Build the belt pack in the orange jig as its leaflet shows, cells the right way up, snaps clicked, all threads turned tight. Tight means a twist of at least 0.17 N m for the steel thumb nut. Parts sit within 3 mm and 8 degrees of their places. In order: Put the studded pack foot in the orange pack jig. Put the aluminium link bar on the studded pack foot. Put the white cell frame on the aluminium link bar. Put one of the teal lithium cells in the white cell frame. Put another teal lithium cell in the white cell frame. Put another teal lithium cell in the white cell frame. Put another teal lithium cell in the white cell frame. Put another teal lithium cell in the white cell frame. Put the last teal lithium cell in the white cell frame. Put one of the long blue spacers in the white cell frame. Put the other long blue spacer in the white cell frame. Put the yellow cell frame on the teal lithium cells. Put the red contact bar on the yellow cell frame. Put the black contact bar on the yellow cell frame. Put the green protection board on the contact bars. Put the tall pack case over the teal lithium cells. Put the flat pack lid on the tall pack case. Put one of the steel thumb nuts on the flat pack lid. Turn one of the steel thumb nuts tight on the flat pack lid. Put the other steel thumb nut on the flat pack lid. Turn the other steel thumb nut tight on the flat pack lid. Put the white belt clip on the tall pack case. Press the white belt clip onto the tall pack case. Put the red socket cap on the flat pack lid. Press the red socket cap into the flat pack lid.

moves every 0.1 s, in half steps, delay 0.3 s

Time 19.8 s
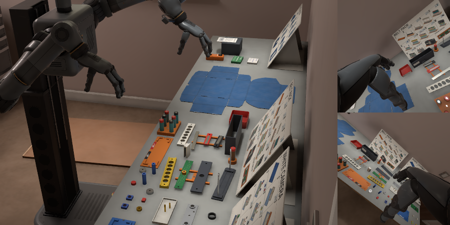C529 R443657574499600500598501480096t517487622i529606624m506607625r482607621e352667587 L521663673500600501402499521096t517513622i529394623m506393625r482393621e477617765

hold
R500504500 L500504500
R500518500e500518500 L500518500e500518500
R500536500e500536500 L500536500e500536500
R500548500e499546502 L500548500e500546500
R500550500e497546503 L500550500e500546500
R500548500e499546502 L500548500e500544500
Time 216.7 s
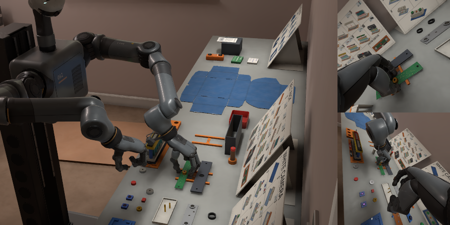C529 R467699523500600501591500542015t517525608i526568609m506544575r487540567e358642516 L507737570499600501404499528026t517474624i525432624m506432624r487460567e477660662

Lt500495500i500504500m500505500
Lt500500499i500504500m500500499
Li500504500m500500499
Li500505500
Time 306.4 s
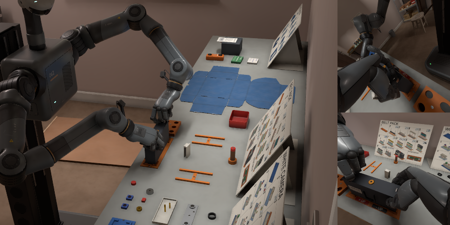C529 R478722593513586549596500474034t517520624i526571625m506571624r486543556e374697524 L488718627500600499561500580010t518473607i525438608m506455565r487458558e462635711

L496502499501602498500i499508497
L496502499501602498500e496502419
L497502500501602498500r500500499
L497504500501596498500t500495498i500506497
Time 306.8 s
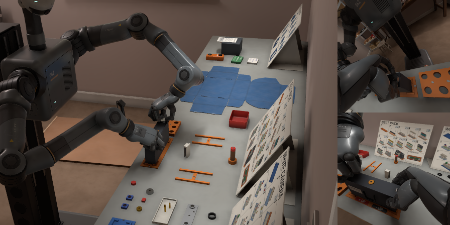C529 R478722593513586549596500474034t517520624i526571625m506571624r486543556e374697524 L487718627500600499600500508009t518472608i525438609m506455564r486457557e466640693

L498504499501560498500t500498499i500502499r500499500
L498502499500522500500t500501500i500499500r500500501
L500502500500504500500t499502500i500499500
L500502500t499503500i500498500
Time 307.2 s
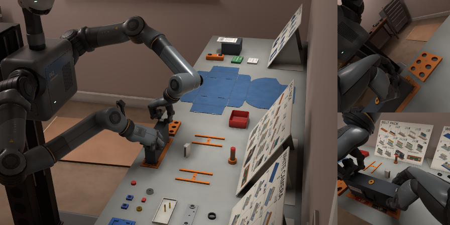C529 R478722593513586549596500474034t517520624i526571625m506571624r486543556e374697524 L486718628499600499581500442009t518472608i525438609m506455564r486457556e464640679

Lt499503500i500498500
Lt500506500i501493500m500500502r500501501
Lt500503500m500501506r500501505
Lt500501500m500500506r500502506
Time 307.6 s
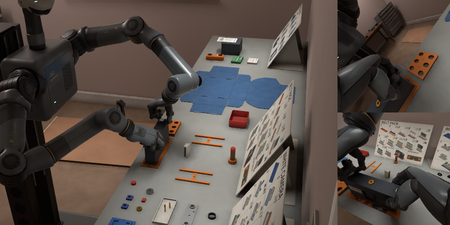C529 R478722593513586549596500474034t517520624i526571625m506571624r486543556e374697524 L486718628499600499579500439012t518474607i525437609m506455564r486457557e464639678

Lm500500506r500502506
Lm500500506r500501505
hold
L501498498500494500500
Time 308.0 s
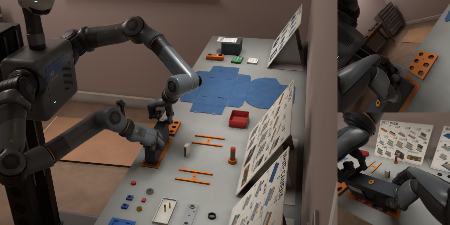C529 R478722593513586549596500474034t517520624i526571625m506571624r486543556e374697524 L486718628499600499579500439019t518478607i526430609m506456569r487459562e464639678

L501498498500464500500
L503500500500438500500
L503500500502452501500
L501500498500480500500
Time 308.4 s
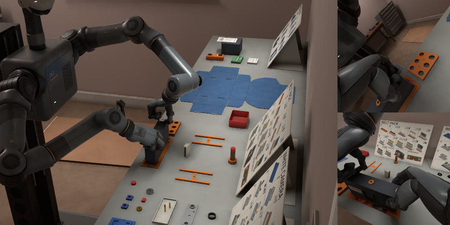C529 R478722593513586549596500474034t517520624i526571625m506571624r486543556e374697524 L486718627499600499582500442018t517478607i526430609m506456574r487460566e464639678

Rt504532490i499484495
hold
hold
L502502501
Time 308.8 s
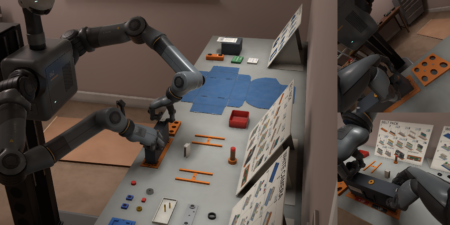C529 R478722593513586549596500474034t517520624i526571625m506571624r486543556e374697524 L487718627500600500595500467018t517478607i526430609m506456574r487460566e465641682

L502504501t500497500i500503500
L500504500t500495500i500505500
L500504500i500505500
Li500505500
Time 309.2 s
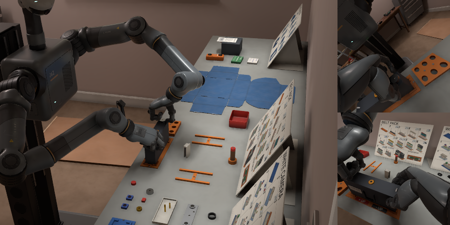C529 R478722593513586549597500474034t517520624i526571624m506571624r486543556e374697524 L487718627500600500594500467018t517478607i526430609m506456574r487460566e465641682

Lt500503500i500505500
Li500505500
Lt501497499i500503498
Lt501487496i499510494m500500498r500500498
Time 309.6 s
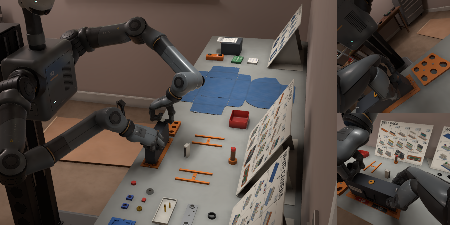C529 R478722593513586549597500474034t517520624i526571624m506571624r486543556e374697524 L487719627500600500594500467012t517474608i526436609m506456574r487460566e465641682

Lt502479492i499517489m500500497r500500497
Lt502483493i499516491m500500497
Lt503481492i499518490m500500497r500500497
Lt503479491i498520488m500500497r500500497
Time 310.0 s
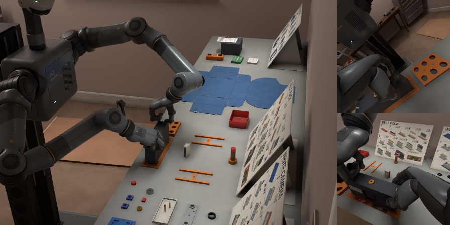C529 R478722593513586549597500474034t517520624i526571624m506571624r486543556e374697524 L487719627500600500594500467010t517473607i525438608m506456573r487460565e465641683

L500502500t503479490i498521487m500500497
Lm500500497r500500497
L500504500m500500497
hold
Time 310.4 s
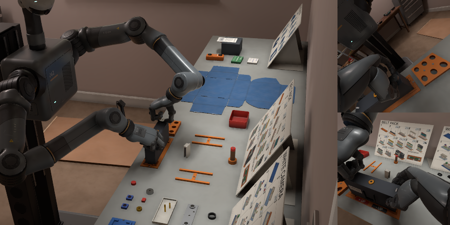C529 R478722593513586549597500474034t517520624i526571624m506571624r486543556e374697524 L487719627500600500594500467009t517472608i525438609m506456569r487460561e465641682

Lt504479490m500500497r500499498
hold
L498504499500506500500
L498504499500532500500m500499499r500499499e495494478
L497506500500560500500
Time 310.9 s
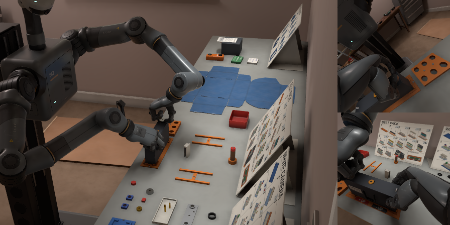C529 R478722593513586549597500474034t517520624i526571624m506571624r486543556e374697524 L487719627500600500595500467009t516472608i525438609m506456566r487459559e465641683

L497506500500574500500
L499504502500578500500
L499504502501580498500
L499504502501574498500e485468477
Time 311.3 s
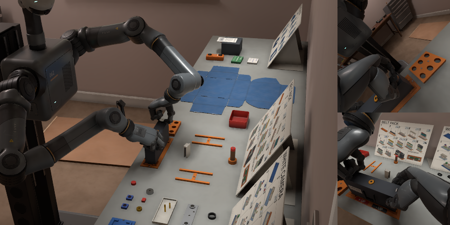C529 R478722593513586549597500474034t517520624i526571624m506571624r486543556e374697524 L486719628500600499585500448009t517472608i525438609m506455564r487458557e464640679

L500504500502548501500
hold
L501504498500504500500
hold
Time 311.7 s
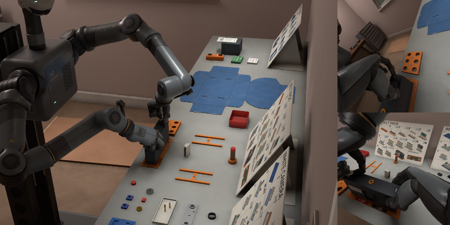C529 R478722593513586549597500474034t517520624i526571624m506571624r486543556e374697524 L486719628500600500545500411010t518472608i525438609m506455564r487458557e462635674

hold
L500504500500540500500
L500504500500572500500
L500504500500556500500
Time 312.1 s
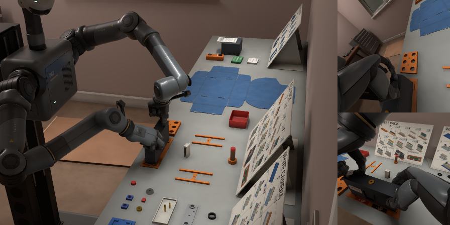C529 R478722593513586549597500474034t517520624i526571624m506571624r486543556e374697524 L486719628500600500538500407010t518472608i525438609m506455564r487458557e461634674

L501504498500524500500
hold
hold
hold
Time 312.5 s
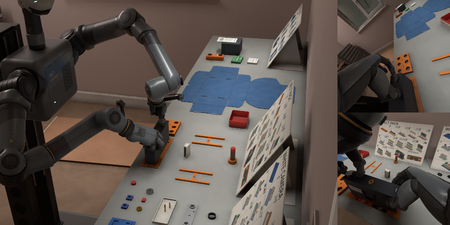C529 R478722593513586549597500474034t517520624i526571624m506571624r486543556e374698524 L486719629500600500506500400010t519472608i525438609m506455564r487458557e460630674

L501504498500540500500
L503504500500578500500
Rt502532490i500484496 L503504500500594500500
L504504498500590500500
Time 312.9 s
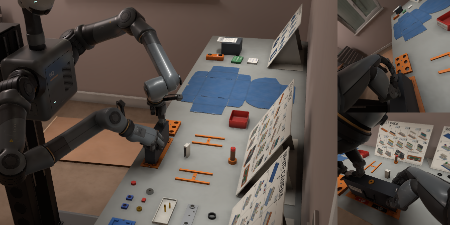C529 R478722593513586549597500474034t517520624i526571624m506571624r486543556e374697524 L486719629500600500501500400010t519472608i525438609m506455564r487458557e460629674

L504504495500560500500
Le493486505
hold
hold
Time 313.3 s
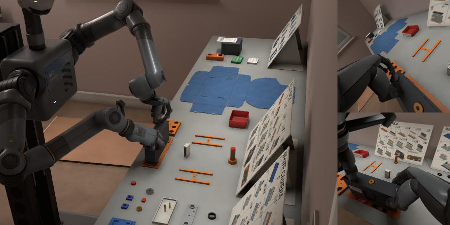C529 R478722593513586549597500474034t517521624i526571624m506571624r486543556e374697524 L486719630500600500443500418009t520472607i525438609m506455564r487458557e457622679

hold
R500502500t501517496i500491498m500492497 L501502496t500489496i499511495
Rt501500500i500499500m500499500 L500502497t500500499i500501500
Rt500499500i500501500m500501500 L500500497t500501500i500499500
R500500500t500499500i500502500m500502500 Lt500502500i500498500
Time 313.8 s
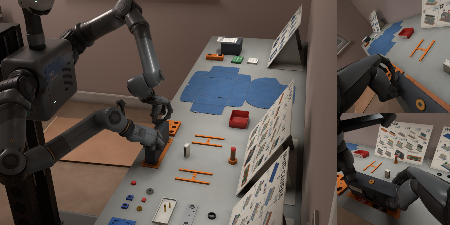C529 R478722593513586549596500474034t517520624i526571624m506571624r486543556e374697524 L487719630500600500440500420009t520471607i525438609m506455564r487458557e456620680

R500500500500502500500t500499500i500502500m500502500 L501498498t500503500i500498500
Rt500498500i500502500m500502500 L501494498500502500500t500503500i500498500
Rt500492499i501508500m500508500r500499504 L500490500t499504500i501494500m500501504r500501504
R498498499t499492499m500508500r500499505 L500486500t498503500m500500506r500502506
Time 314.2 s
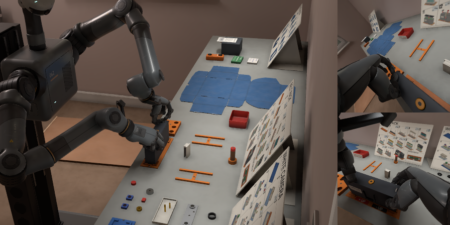C529 R478722593513586549596500474039t517518624i526573625m506573624r486543556e374697524 L486719630500600500439500421011t520473607i526435609m506455564r487458557e456620680

R496482492t500495500r500499505 L500482500m500500506r500502506
R494464482500498500500t500499500r500499505 L500478500i500499500m500500506r500501505
R493448474i500501500m500501500r500499505 L499472502m500501505r500500504
R493442471t500501500r500499504 L500468503500502500500
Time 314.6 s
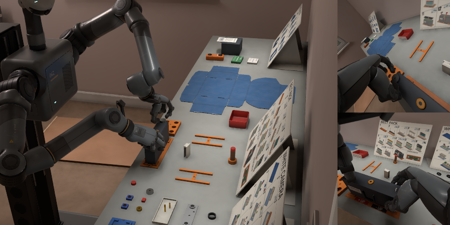C529 R477722592513586549596500473053t517511623i527580625m506580625r487542560e374698524 L487716629500600500438500421018t518477607i526430609m506456568r487460561e456619680

R493438476 L500474510500506500500m500500502
R494442485 L501486521500510500500
R498466493 L504490539500518500500
L506488556500526500500
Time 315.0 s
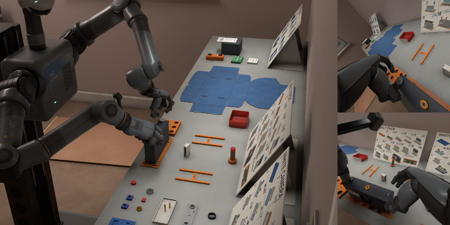C529 R476711587513586549596500473054t517511623i527581625m506582625r487540566e372691520 L487710630500600500437500422018t518478607i526429609m506456574r487460566e455616683

R500500500 L507488568500532500500
L506486572500536500500
L506486575500536500500e467484597
L506486575500536500500e459490601
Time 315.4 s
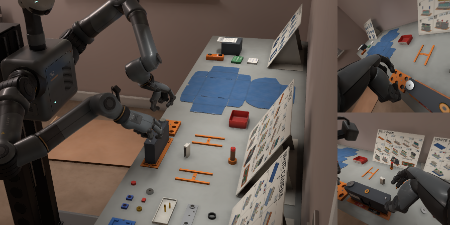C529 R476705585513586549596500474054t517511623i527582625m506582625r487540566e372687519 L488708639500600500426500433019t518478607i526429609m506456574r487460566e453613693

Re500494497 L504486573500538500500e457508609
L506486575501538498500e455530621
L507486576501536498500e448548626
L507486576500536500500e437562621
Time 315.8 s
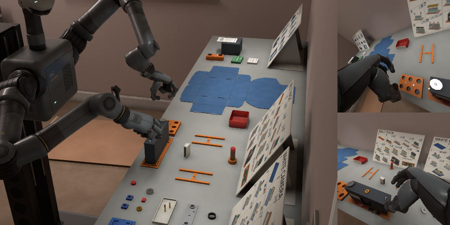C529 R475705585513586549596500474054t517511623i527582625m506582625r487540566e372687519 L489705653499600500412499452019t518478607i526429609m506456574r487460566e446610714

L506486575500536500500e423570613
L505486576500536500500e413574600
L505486576501536498500e409576583
L507486576501536498500
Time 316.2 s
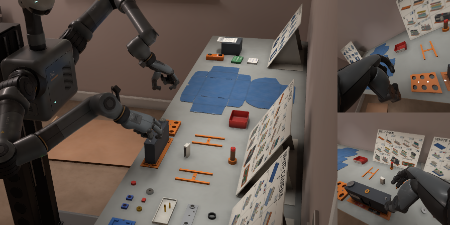C529 R476705585513586549596500474054t517511623i527582625m506582625r487540566e371686518 L490702671500600499402500482019t518478607i526429609m506456574r487460566e435619740

L506488575502536501500
L505488569502534501500
L506490556501528498500
L504496542501520498500
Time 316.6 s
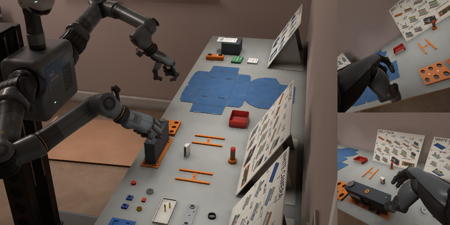C529 R475705585513586549596500474054t517511623i527582625m506582625r487540566e371686518 L492699687500600499400500508019t518478607i526429609m506456574r487460566e416635758

L502506525500514500500
L501516511
L499514504
hold
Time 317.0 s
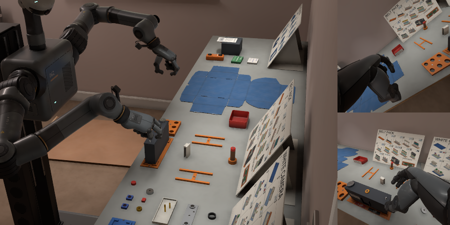C529 R475705585513586549596500474054t517511623i527582625m506582625r487540566e371686518 L493698698500600500404500527019t518478607i526429609m506456574r487460566e403645763

L500500500
hold
hold
Rt500498501i501504501m500495499
Rt500490501i501512501m500482489
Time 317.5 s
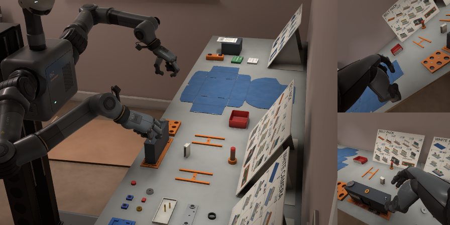C529 R475705585513586549596500474054t517511623i527582625m506582625r487540566e371686518 L493700699500600499404500528019t518478607i526429609m506456574r487460566e402645764

Rt500482500i502518500m500469473
Rt500480498i502518498m500470460
Rt500486497i501512498m500481467
hold
Rm500497493
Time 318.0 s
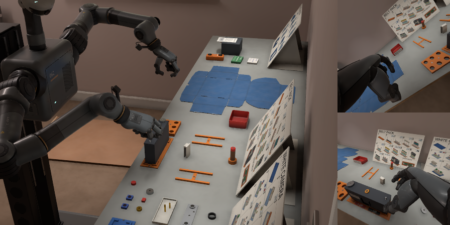C529 R475705585513586549596500474060t517501625i528593626m506562612r487540566e371686518 L493700699500600499404500528019t518478607i526429609m506456574r487460566e402645764

Rm500500494
hold
Lt499501503i500498504m500500503
Lt499508511i501488512m500497518
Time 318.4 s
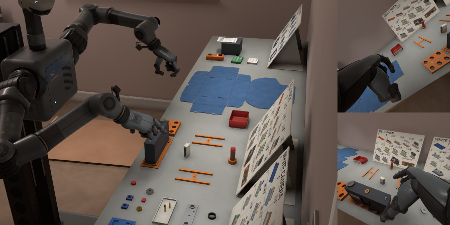C529 R476705585513586549596500474070t517488622i529606624m506544580r487540566e371686518 L493700699500600499404500528019t518478607i526429609m506456574r487460566e402645764

Lt499522515i502475515m500479539
Lt500530511i502473510m500455545
Lt500526504i502479502m500446531
Lm500458511
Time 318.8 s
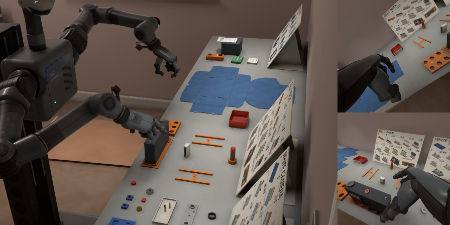C529 R475705585513586549596500474071t517487622i529605624m506544575r487540566e371686518 L493700699500600499404500528023t517480611i526425615m506456580r487460566e402645764

Li500496499m500476500
hold
Lm500496499
hold
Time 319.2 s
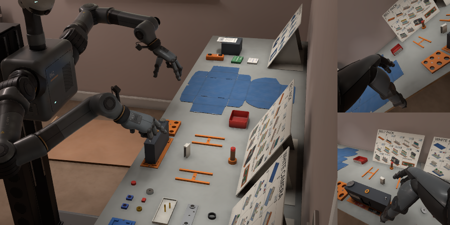C529 R475705585513586549596500474071t517487622i529605624m506544575r487540566e371686518 L493700699500600499404500528096t516511622i529396624m506403626r487460566e402645764

R500502497498500499500t500510502i500497501 L498500496t500498501i500503501m500503500
R500508484493500502500t500515501i499492501 L498502480496500502500t500492502i499509501m500509500
R501518467487500503500t500517497i499489501 L500504459492500504500t500489501i499511500m500512500
R504524454483500504500t500514491i499488500 L499506435485500506500t500489501i499510500m500512500
